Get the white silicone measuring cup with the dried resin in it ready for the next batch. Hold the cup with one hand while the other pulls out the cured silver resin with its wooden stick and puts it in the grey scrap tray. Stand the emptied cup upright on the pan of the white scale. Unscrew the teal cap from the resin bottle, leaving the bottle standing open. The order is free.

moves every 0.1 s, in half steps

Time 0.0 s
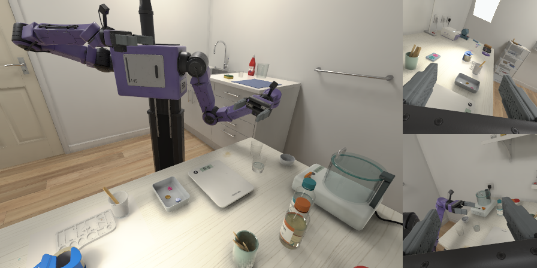C526 R450500433596507472471503404094e316499469 L543559415431507428428481567094e517592494

hold
R499504497502502501500 L503496499512500508500
R496510491503504499500 L508492498530498517500
R495522482507508500500 L515482498552498531500
R492534471510512499500 L520474498568496546496
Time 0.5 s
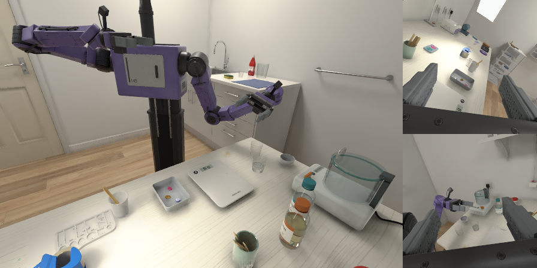C526 R449502431595508469469505405094e315501469 L545557414431512429431462561090e520592493

R488548459514516500500 L526462500578496564500
R486560448518520502500 L531454501583496579500
R484568443522524502500 L538442500581498592500
R484572440522526502500 L542432501575502602500
R484574440523526501500 L547424501564508612500
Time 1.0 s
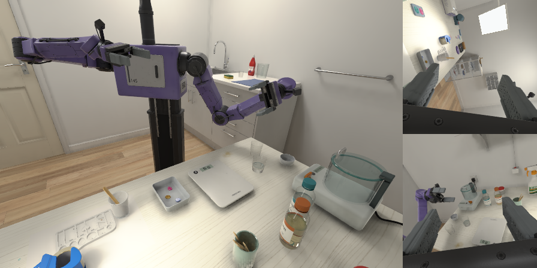C526 R446515421589513457455517412094e315512464 L552546415424507435473406522090e530588483

R482576439523526501500 L549418501553514622497e498492399
R481574440523526501500 L555414499538522626500e482490384
R482572443522526502500 L562414497524532629500
R482570443522526502500 L568416494509540631500
R483572442522526502500 L574420492494548629500
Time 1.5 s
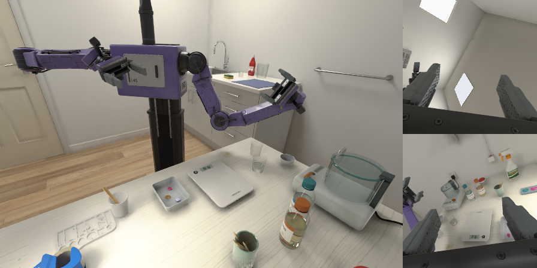C526 R443528410581521445441529424094e317521460 L563531414428459444551414498087e526585459

R481574440522526502500 L574426488479554626500
R481576440523526501496 L576434482465558625496
R480574442522526500500 L574446476455558623500
R481572445521526501491 L573460468447558620500e399328350
R481572445521526501500 L565478461441554619500e399308379
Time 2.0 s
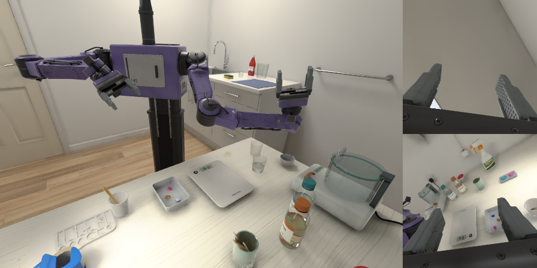C526 R439545396569532435428540443081e320527457 L580518410484402486596488475083e508562422

R480574447522526502490 L557498451438552619500e401294410
R481574445522526502500 L542520441438550619500
R479574444523526501492 L525542431441550622497
R481574445523526501500 L501562420449550624500
R481572448521524501491 L475578413457552622500
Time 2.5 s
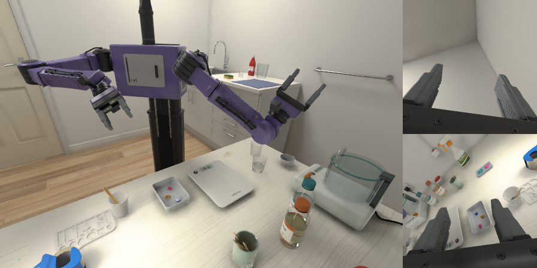C526 R435559386558542430420546462063e325532453 L587523400557419515571540442080e490519410

R481570448521524501500 L441588403469556620500
R481572448521526501491 L411592398481560616497
R480574447522526502500 L381590396491568611500
R480576447522526502491 L359590398500574604500
R480576447523526501500 L341588403507580597500e528368605
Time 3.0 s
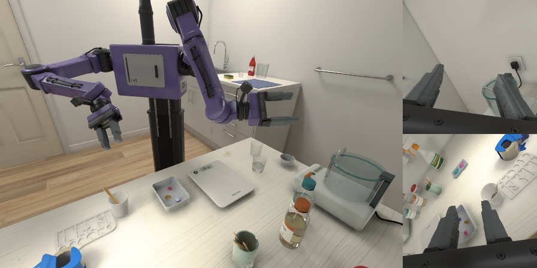C526 R431575374543555429414550486036e331536448 L566543377598495480487560421077e484480426

R480574447523526501492 L328586409514584590500e548392599
R483568449521524501500 L318582417517590582500e567416588
R486562455519522503500 L311580424519592574497e587440572
R488550464515518502500 L306580436521596568500e605464551
R490536475512514500500 L303582445521598561500e621492530
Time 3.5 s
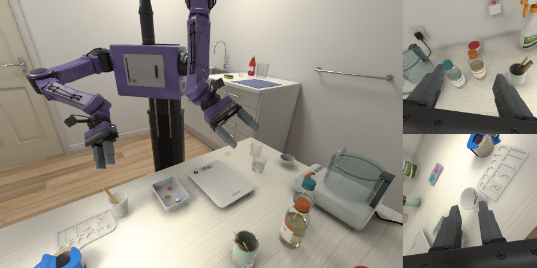C526 R428588364532565431413550507028e338540444 L528560361557546432418540459074e497464442

R494522484 L304584458520598553500e634520505
L304590469520600546497e644552483
R499504497502502501500 L307592479517600540500e647582463
R501502498 L311596488513598535500e642614448
L323596498508594529500e628638444
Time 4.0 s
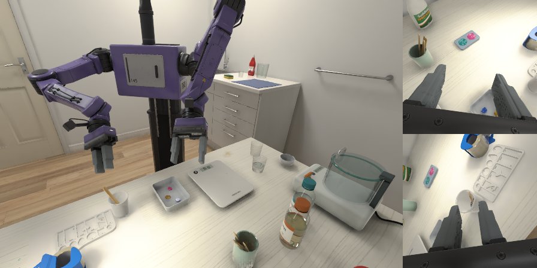C526 R427590363530567432414549510028e340541443 L487578356487563424405513527071e523473438

L338592505503586525500e610654447
L359586512498576522500e590660456
L379578515495566518497
L402568516494556517500
L422560514493546515500
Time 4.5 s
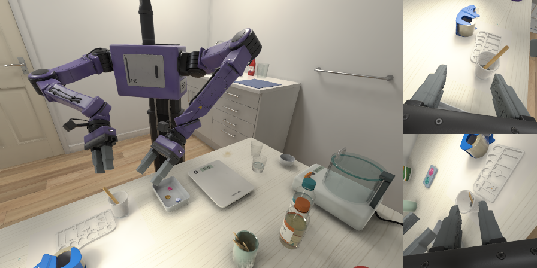C526 R427590363530567432414549510028e340541443 L458593358443557441429502570068e538502428

L444550514494534513500
L463540510494524510500
L479532508495514508500
L490524505496508507500
L498518503
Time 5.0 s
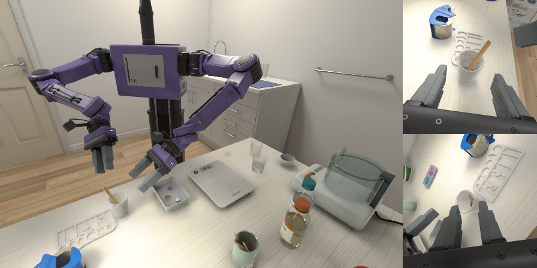C526 R427590363530567432414549510028e340541443 L451598359432551448439500579068e544522428

L499510502499502502500
hold
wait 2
L502502501
hold
hold
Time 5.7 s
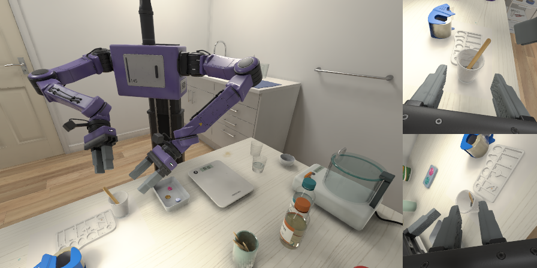C526 R427590363530567432414549510028e340541443 L451600359431550448440500580068e544524429

R500506496 L497508498501500498500
R504514486500500500496 L490520494502500497496
R510526473500502500500 L476542485507500493500
R514534464 L461568475510500488500
R518538461 L453578465511500486500
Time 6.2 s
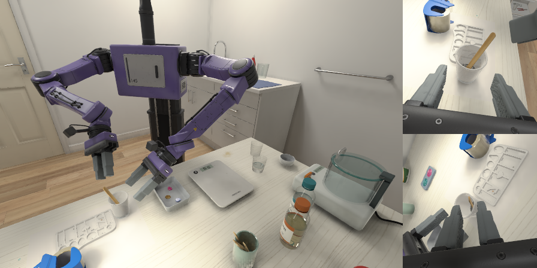C526 R429595358529567432414549511024e343542442 L446607357433555450440500580064e539525424

R516538460498502499497 L450576463509500487500
R515532465 L453560465505500492500
R511526471 L459544471
R508520479500500500500 L471530479
R507514485 L480518487
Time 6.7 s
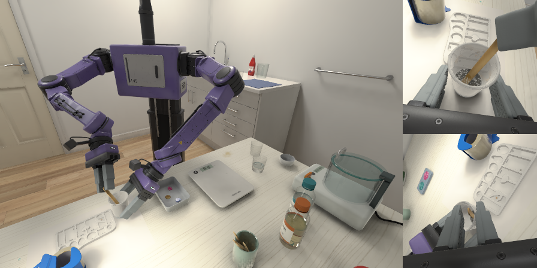C526 R431601352529567431414549511021e350546440 L438618351436560453441500580064e525531417

R504510490 L488510492
hold
hold
R502500501 L500498500500500500490
hold
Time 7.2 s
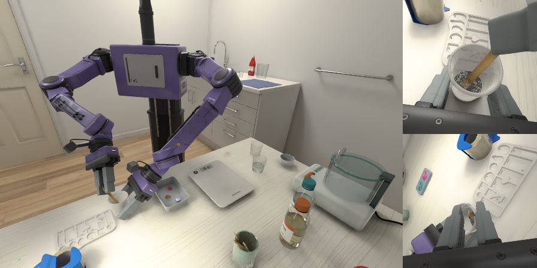C526 R432602351529567431414549511021e351546440 L437619350436560452440500580054e523533416

hold
R500500500500500500491 L500500500500500500487
hold
R500498500500500500488
hold
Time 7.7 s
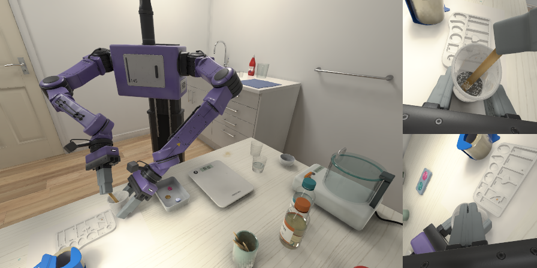C526 R432602351529567431414549512001e352547440 L437619350436560452440500580043e523532416

hold
hold
hold
hold
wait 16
R500494500 L500500500500500500495
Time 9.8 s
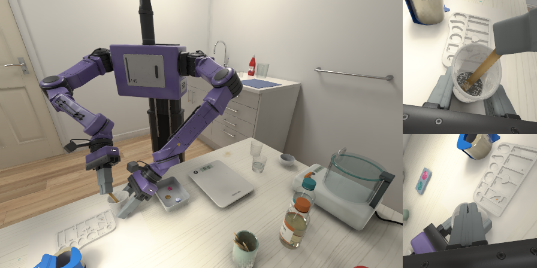C526 R432602351529567432414549512001e352546439 L437619350436560452440500580043e523533416

R500488500
R500484500
R500480500
R498478499
R498476499
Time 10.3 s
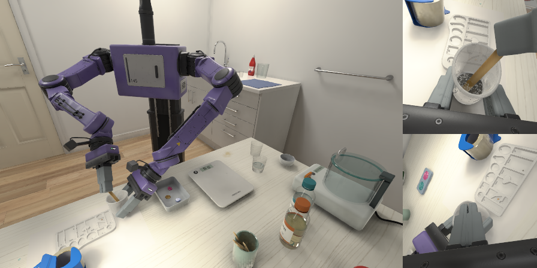C526 R432600351529567432414549512001e351545439 L437618350435559452440499580042e524532416

R498476499
R498476499
R498476499
R497478498
R498480499
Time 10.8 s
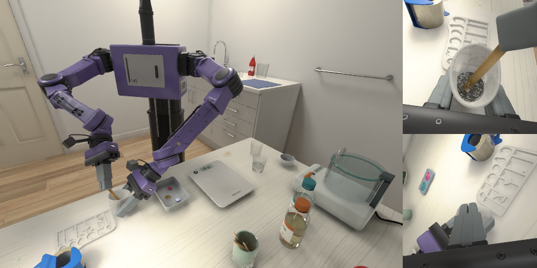C526 R432598351529568432413549512001e351544439 L436617350435559452440500580043e524532416

L505514503
hold
L503510502501500498510
R497486498
R496484500
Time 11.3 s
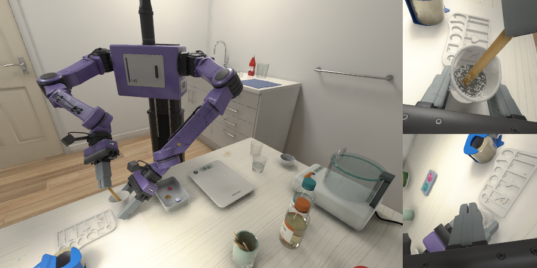C526 R432596351529567432414549512001e351543439 L437619350435559452441500580053e524533416

R499486502
R499482502
R500484500
hold
hold
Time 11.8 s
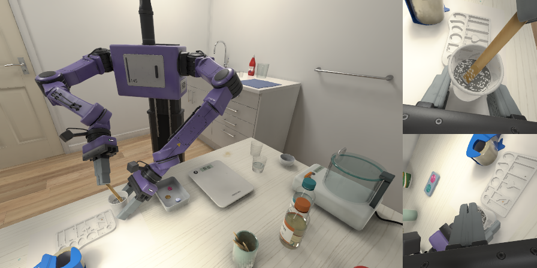C526 R432593351529567431414549512001e350542439 L437619350435560452441500580052e524533416

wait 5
R500502500
hold
hold
hold
R499488502
